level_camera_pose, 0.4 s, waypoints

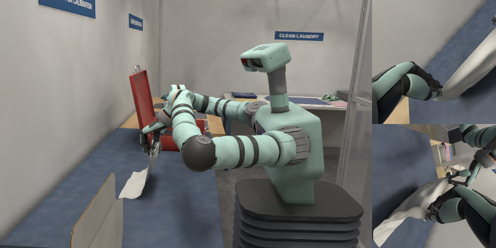R -104 354 1272, -51 86 -1, 1 0 -100, 0, tips 12 34 105, 18 45 106, 4 45 107. L -110 354 1094, -1 100 0, 100 1 -2, 0, tips 10 -35 105, 19 -39 104, 5 -42 107. Base. Camera 528, 1 23 97, 100 -4 0
R474589568449586499501500400000t500500500i500500500m500500500 L473588524499600500600501498000t500500500i500500500m500500500 B500500500

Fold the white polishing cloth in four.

R484595568450587500501500400000t502514495i499492497m499492496 L483595523499600500600501497001t504481492i497510495m499509495 B500500499
